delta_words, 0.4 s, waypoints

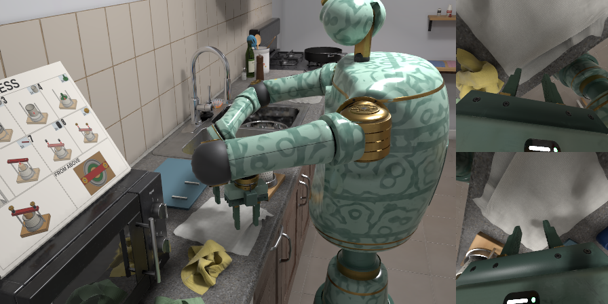R -31 659 1196, 2 100 0, -89 2 -45, 44. L 27 663 1053, -1 100 0, 95 1 31, 43. Base. Camera 726, -1 39 92, 100 4 0

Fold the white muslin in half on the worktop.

R left 77 down 21 away 12 ccw 27 tipleft 1 L right 22 down 12 away 31 ccw 28 B500500500
